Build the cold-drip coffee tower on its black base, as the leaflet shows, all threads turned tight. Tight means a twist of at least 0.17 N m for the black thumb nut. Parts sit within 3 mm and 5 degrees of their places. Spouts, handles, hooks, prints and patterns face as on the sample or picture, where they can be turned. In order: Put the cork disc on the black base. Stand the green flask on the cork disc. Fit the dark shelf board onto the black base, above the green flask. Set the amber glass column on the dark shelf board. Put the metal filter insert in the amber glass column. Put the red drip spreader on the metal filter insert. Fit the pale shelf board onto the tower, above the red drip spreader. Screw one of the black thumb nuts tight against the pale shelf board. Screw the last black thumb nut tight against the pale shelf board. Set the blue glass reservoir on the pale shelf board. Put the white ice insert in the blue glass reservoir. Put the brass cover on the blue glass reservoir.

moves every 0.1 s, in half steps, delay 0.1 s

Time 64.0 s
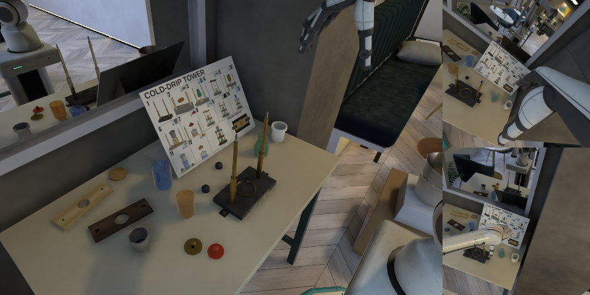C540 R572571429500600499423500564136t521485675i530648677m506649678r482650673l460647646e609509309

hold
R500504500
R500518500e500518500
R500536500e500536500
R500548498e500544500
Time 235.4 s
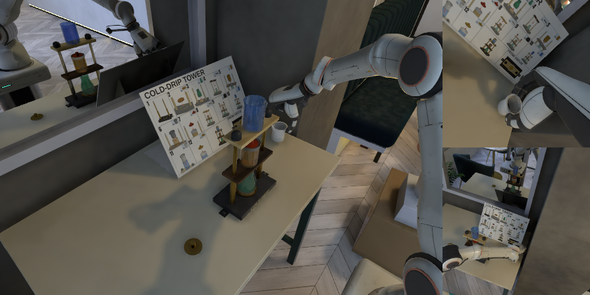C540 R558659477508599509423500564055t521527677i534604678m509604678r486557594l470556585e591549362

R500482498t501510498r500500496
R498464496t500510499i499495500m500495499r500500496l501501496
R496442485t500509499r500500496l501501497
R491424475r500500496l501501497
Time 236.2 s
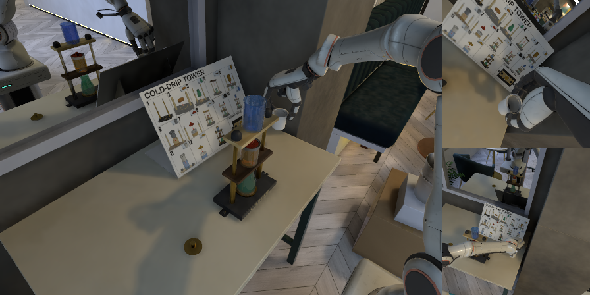C540 R555638470508599509423500564054t522529677i534604678m509604678r486558584l470558576e591540350

R478412447498498500500r499501497l500501497
R478414445498498500500
R474412443498496500500r500502498
R472414441
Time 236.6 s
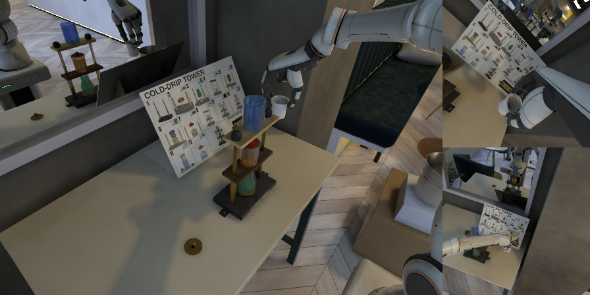C540 R551619459508599510422500563054t522529677i534604678m509604678r486559581l469560573e591533336

R474416441498498500500
R474416439498498500500
R472418439498498500500
R470418438498496500500
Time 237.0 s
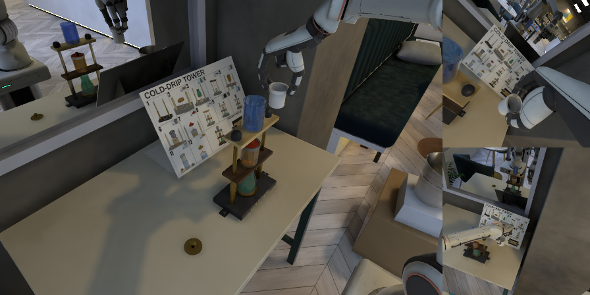C540 R545601446508599510421500561054t522529677i534604678m509604678r486560580l469560572e592529323

R469420436
R469424434
R467426432498498500500
R465426430
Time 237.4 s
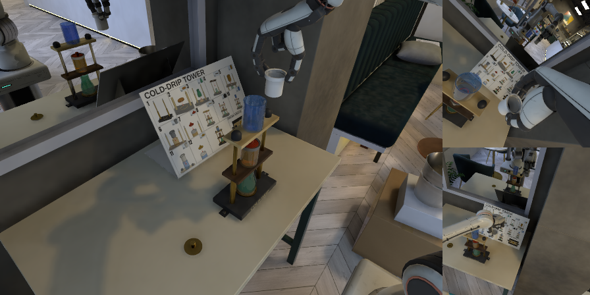C540 R538584432508599510420500560054t522529677i534604678m509604678r486560580l469560572e593527312

R463432430496496502500
R462440425
R458458423498498500500
R458478427
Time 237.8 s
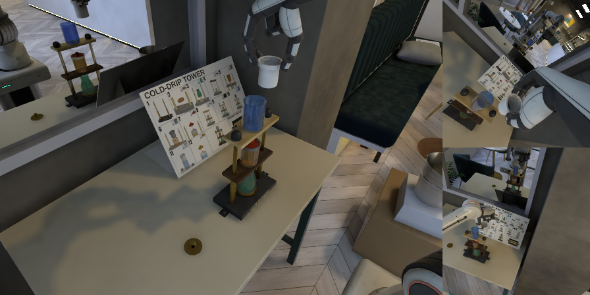C540 R530569416507599509419500558054t522529677i534604678m509604678r486560580l469560572e596526303

R466506444498498500500
R477526467
R491524489
R498512496
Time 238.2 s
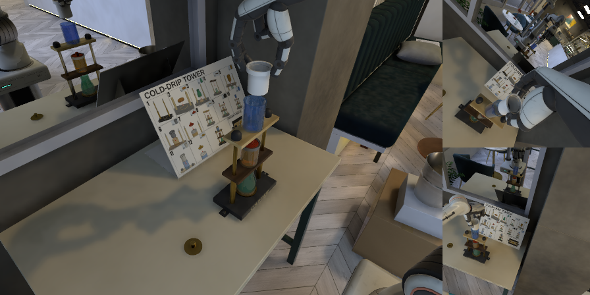C540 R523569405508599510418501557054t522529677i534604678m509604678r486560580l469560572e599527297

hold
hold
hold
R500500500
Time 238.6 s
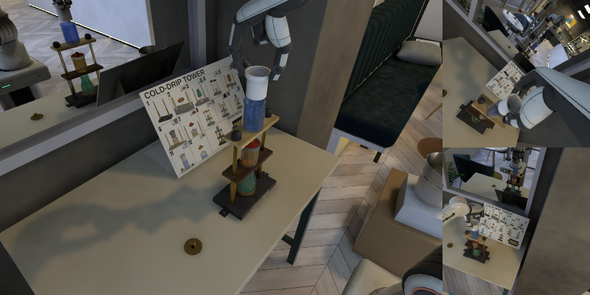C540 R523571404507599509418501557054t522529677i534604678m509604678r486560580l469560572e600527296

hold
R500502502
hold
hold
hold
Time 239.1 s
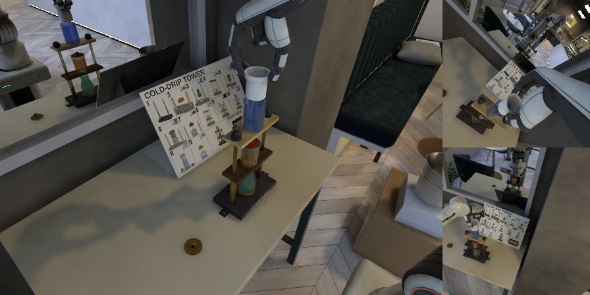C540 R522572404507599509418501557054t522529677i534604678m509604678r486560580l469560572e599527297

R502506498500500502500
R504514498498500504500
R504520500
R502524500
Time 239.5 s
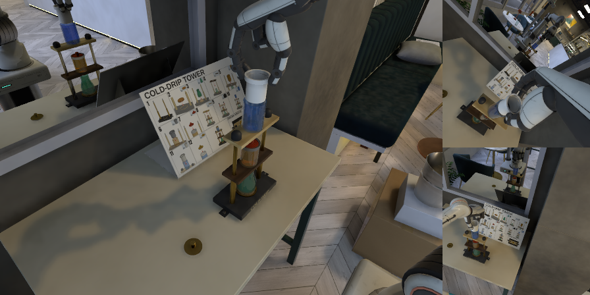C540 R523574404506600508418500557054t522529677i534604678m509604678r486560580l469560572e600527296

R502530500
R500534498
R500534500
R502532500
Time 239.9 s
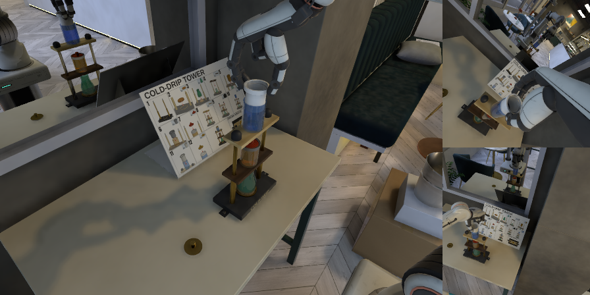C540 R523581404506600508418500557054t522529677i534604678m509604678r486560580l469560572e600527295

R502528500
R500520498
R500516498
R502510500
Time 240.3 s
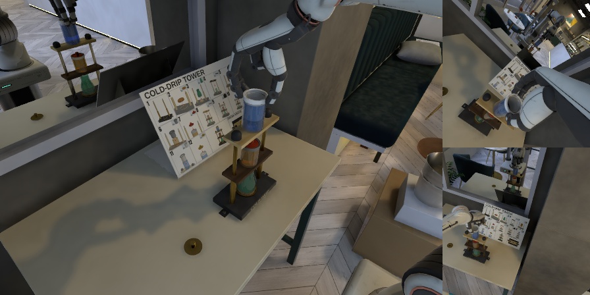C540 R523587404506600508418500557054t522529677i534604678m509604678r486560580l469560572e600527295

R502506500
hold
hold
R500498500500498500500t500507499i499496499m500496499r500501499
R500498500500496500500t500502500i500499500m500499500
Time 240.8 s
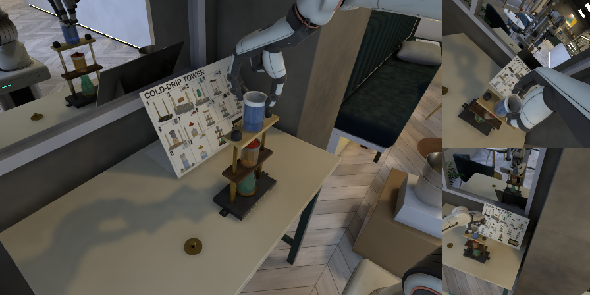C540 R523588404506600508418500557054t521529677i534604678m509604678r486560580l469560572e600527295

Rt500499500i500501500m500501500r500499500
Rt500499500i500501500r500499500
R502496500t500499500i500502500m500502500
R502492500t500498500i500503500m500503500
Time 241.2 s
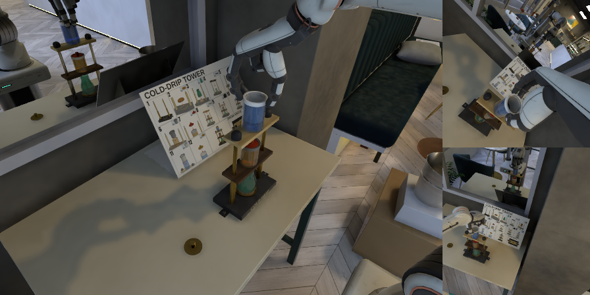C540 R523588404506600508417500556057t521527677i534605678m509605678r486560580l469560572e600527295

R502476498t500494500i500505500m500506500r500500502l500499502
R496462496t500504500i500497500m500497500r500497514l501496512
R480460480t500511500i500489500m500489500
R462476462t500513500i500488500m500488500
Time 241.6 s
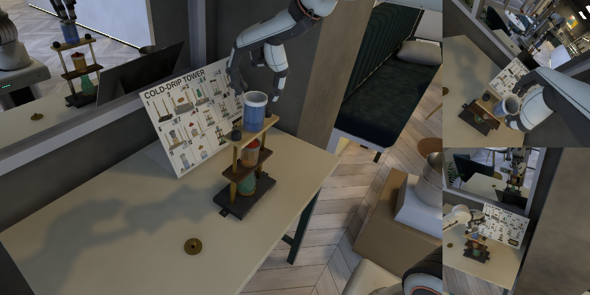C540 R522583404506600508417500556063t521524677i534608678m509609678r486558585l469557577e600527295

R450510446500496500500t500512500i500488500m500488500
R444544438498494500500t500510500i500488500m500488500
R446564438498490502500t500510500i500489500m500489500
R450574442498484504500t500504500i500494500m500494500
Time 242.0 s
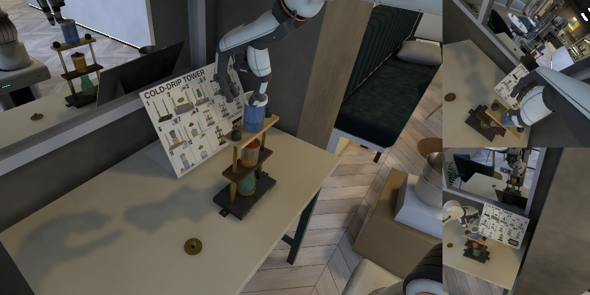C540 R512584393506600508416501554029t521541677i534591678m509592678r486557594l470556584e603527294

R457578447496480504500t500504500m500497500
R459582447494478503500t500503499i499498499m500498499
R463582452495478506500t500502500i500499500m500499500
R465586454495476506500
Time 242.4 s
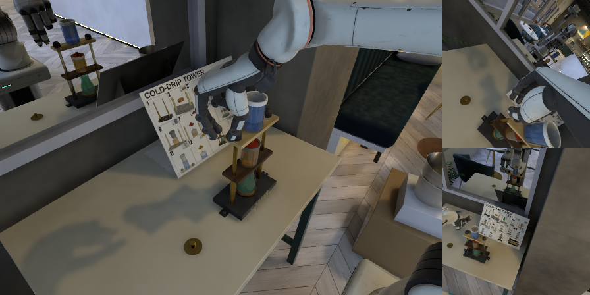C540 R502601381504600506409502542016t522548677i534585678m509585678r486557594l470556584e604527295

R467590454493476505500
R470590459495478506500
R472590461495478506500
R474592461496478504500
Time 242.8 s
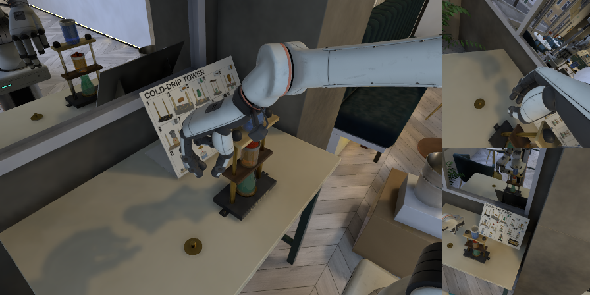C540 R494621371501600503403500525015t522548677i534584678m509585678r486557594l470556584e600527299

R476594463496480504500
R478598465496484504500
R481596470498490504500
R485590472
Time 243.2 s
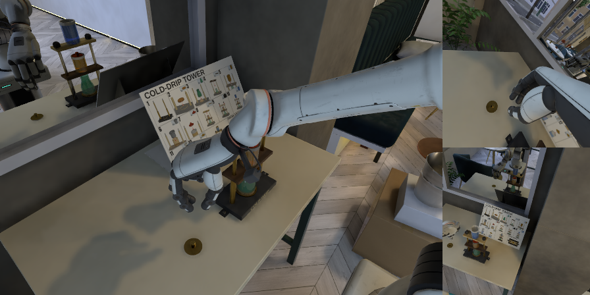C540 R488641362500600500401500510015t522548677i534584678m509585678r486557594l470556584e591527307

R490570481
R495552489
R500530496
R502510500
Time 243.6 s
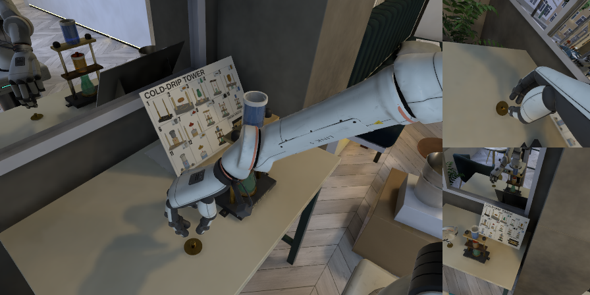C540 R485658357499600500400499508015t522548677i534584678m509585678r486557594l470556584e583528313

R502502500
hold
hold
hold
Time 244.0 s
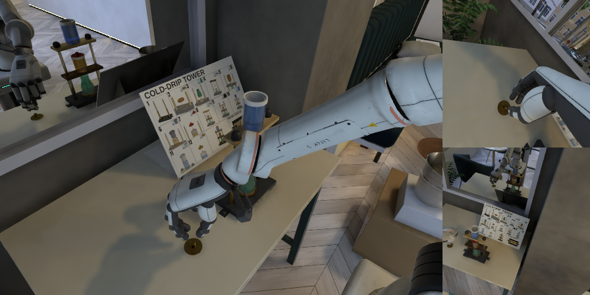C540 R485659357499600500400499509015t522548677i534584678m509585678r486557594l470556584e582528313

hold
hold
R502498500
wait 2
R502510500
R502524498
R502534498
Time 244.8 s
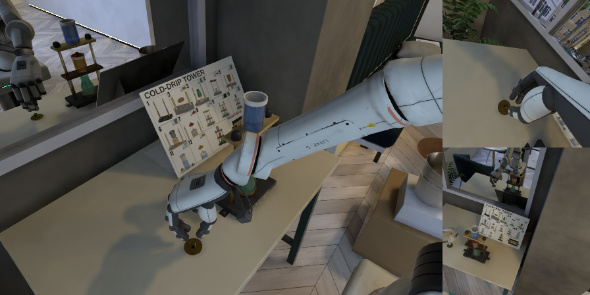C540 R485661357499600500400499509015t522548677i534584678m509585678r486557594l470556584e582528314

R502534500
R502528500
R502518500t500504500i500497500m500497500
R502510500t500506500i500494500m500495500
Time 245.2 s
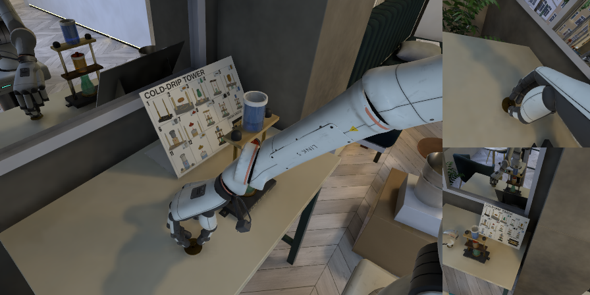C540 R485668357499600500400499509015t522548677i534584678m509584678r486557594l470556584e577529317

R500504500t500506500i500494500m500494500
Rt500501500i499498500m500494500
Rm500494499
Rt500504499i499496499m500499499
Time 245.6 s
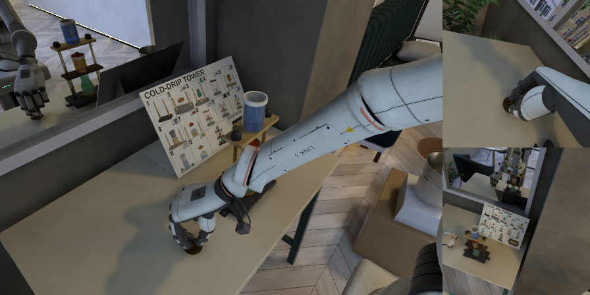C540 R485669357498600500400498509006t521551677i534581679m509577678r486557594l470556584e576530318

Rt501509498i499494499m500500499r500501498l500500498
Rt501511497i499493498m500499499r500500496l501500496
Rr500500496l501501496
Ri499493497r500500496l501501496
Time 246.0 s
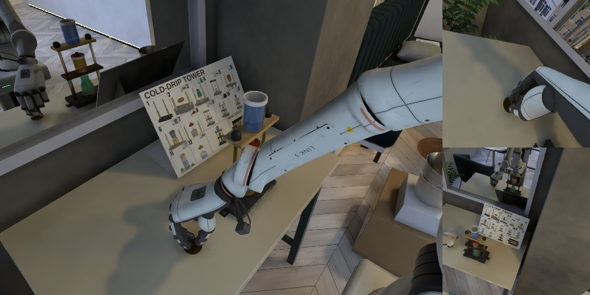C540 R485669357498600500400498509002t520554677i534580679m509575677r486557590l470556581e576530318

Rt503508498r500500496l501501497
R502496500r500501496l500501497
R502482500t504508498i498492498r499501496l500501497
R502464502
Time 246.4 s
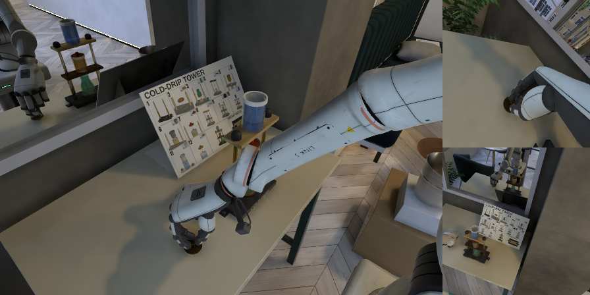C540 R485669357499600500400499509001t519555677i535580679m509574677r486557585l470557577e576530318

R505438507500504500500r500501496l500501497
R509420511498508500500
R514404516498512500500i498492497r500501497l500501497
R520398522500516500500r499502498
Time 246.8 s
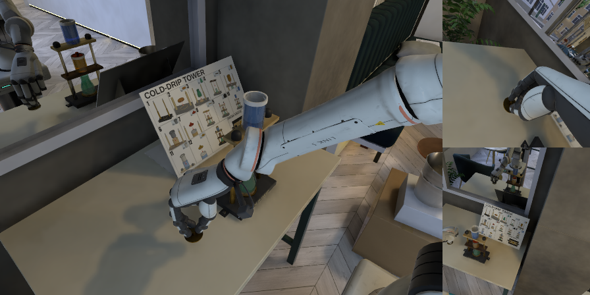C540 R486654359498600499401498513001t519555677i535580679m509574677r486558581l469559574e584528312

R521398526500518500500
R523398529500518498500
R525400531498518498500
R525400531498518498500
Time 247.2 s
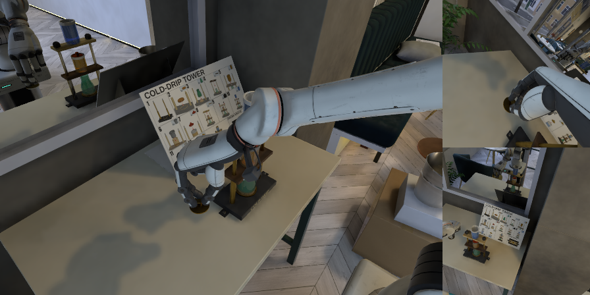C540 R491632365498600500403498526001t519555677i535580679m509574677r486560580l469559572e597526302

R529402533500518498500
R530400537500518498500
R532402540500514498500t505507498r500502499
R534404542500510498500
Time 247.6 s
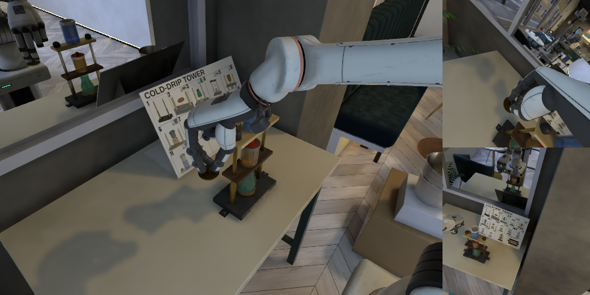C540 R497611372498600500408498539001t520555677i535580679m509574677r486560580l469559572e604527295

R534410542
R535408546500502498500
R539412549
R543416553
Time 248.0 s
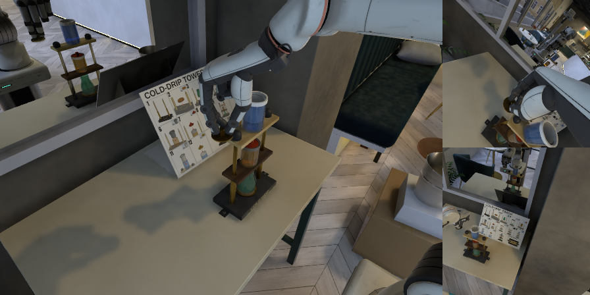C540 R505591382498600500409498542001t520554677i535580679m509574677r486561579l469559572e604527293

R548424560
R551434564
R555458568
R555482568
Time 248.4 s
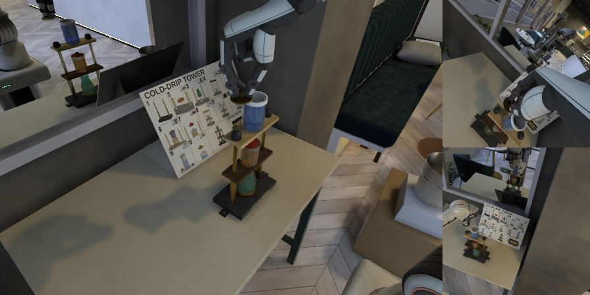C540 R515575395498600500409498542001t520554677i535580679m509574677r486561579l469559572e600527296

R542508555
R528524535
R514522516
R506510505
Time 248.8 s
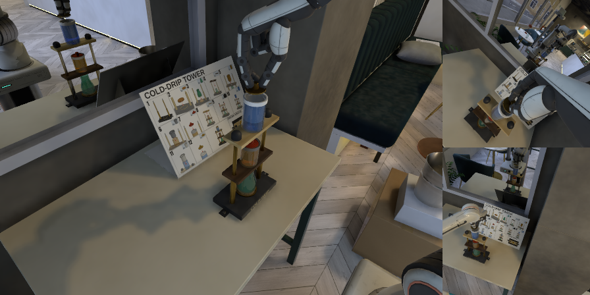C540 R523578405498600499409498542001t520554677i535580679m509574677r486561579l469559572e596526302

R502502500
hold
hold
hold
R500506498500500502500
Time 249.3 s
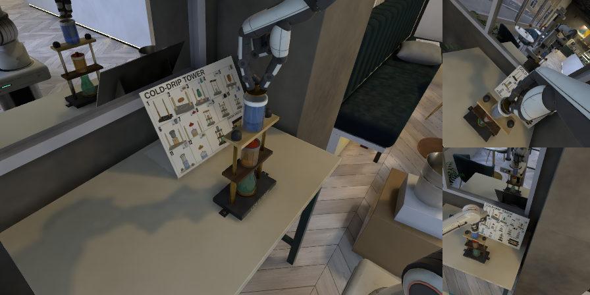C540 R524579406498600500409499542001t520554677i535580679m509574677r486561579l469559572e596526302

R502512498499500506500
R502514498
R502514500
R500512500
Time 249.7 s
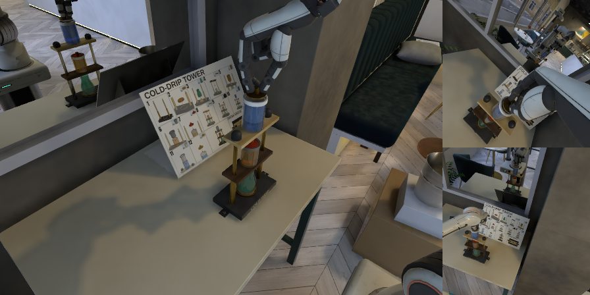C540 R524581406496600500409496542001t520554677i535580679m509574677r486561579l469559572e596526301

R502508498
R502504498
R500500498500500502500
R500498500
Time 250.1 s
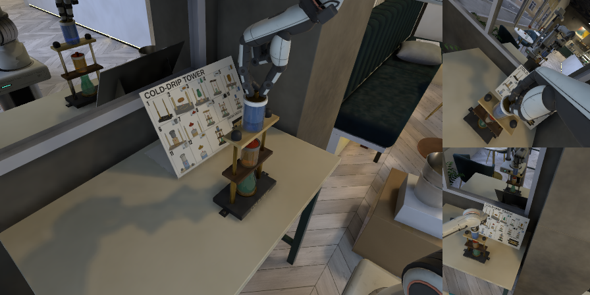C540 R524583406496600500409496542001t520554677i535580679m509574677r486561579l469559572e597526301

hold
Rt503506499i498493498
R500500498500498500500t501502499i499498499
R500500498500496500500t500499500i500501500m500501500
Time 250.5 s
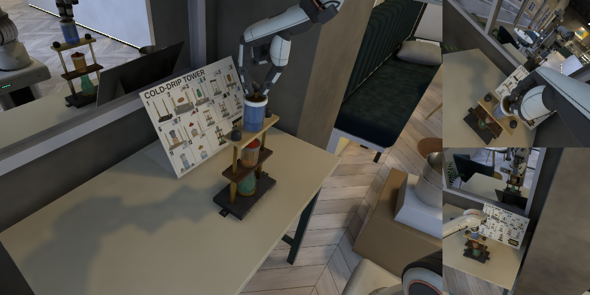C540 R524583406495600499409496542002t520554677i535580679m509574677r486561579l469559572e597526301

R502498500t500499500i500501500m500502500
R502496500t500498500i500502500m500503500
R502496498t500498500i500502500m500503500
R500492498
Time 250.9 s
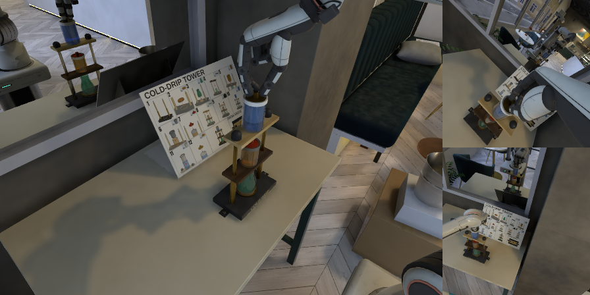C540 R524583406495600499409496540006t520552677i535582679m509576676r486561579l469559572e596526301

R500474498t501494500i500506500m500508501r500498505l501498505
R498456496t501489500i499510499m500514501l500498504
R492440481t501486500i499513499m500517501r500497509l501498508
R484436462r500499506l500499505
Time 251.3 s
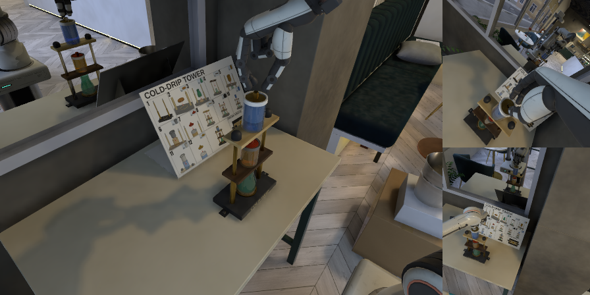C540 R523578405495600499409496540020t521546677i534589679m509586677r486560583l469557576e596526301

R476446441i500504500r500500505l500500503
R471468430r500500503l500500502
R475480437r500500503l501500502
R483488454l501500502
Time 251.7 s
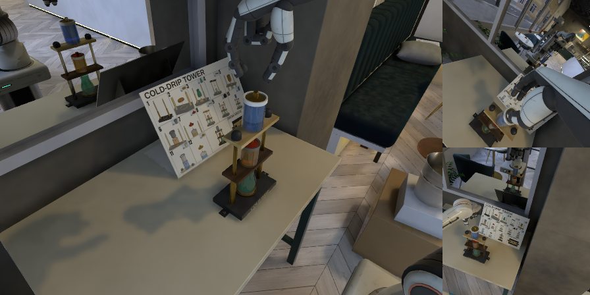C540 R518567394495600500409496541040t521536677i534597678m509597678r486558590l469556581e599527296

R491492475r500499502l501500502
R497496492
R498496498l500499502
hold
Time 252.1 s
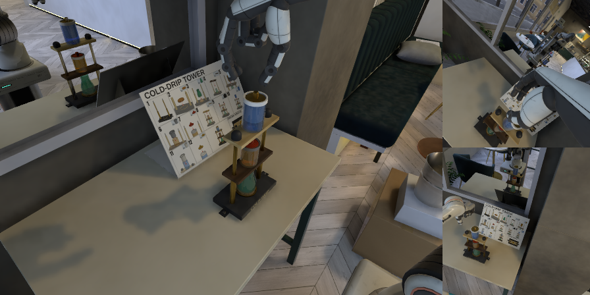C540 R516565387495600500409496541040t521536677i534597678m509597678r486557593l470556584e602527292

hold
hold
hold
hold
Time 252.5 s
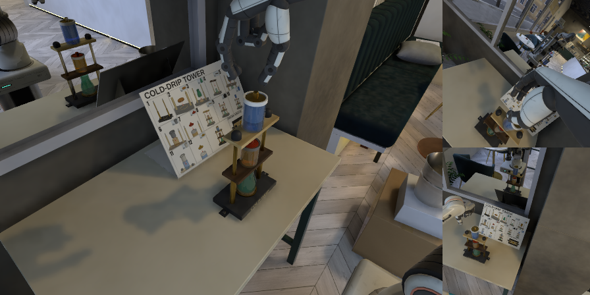C540 R516565387495600499409496540040t521536677i534597678m509597678r486557593l469555585e602527293

hold
hold
hold
hold
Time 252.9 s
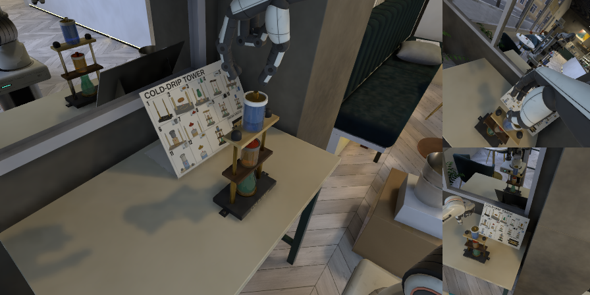C540 R516565387495600499409496540040t521536677i534597678m509597678r486557593l469555585e602527293

done
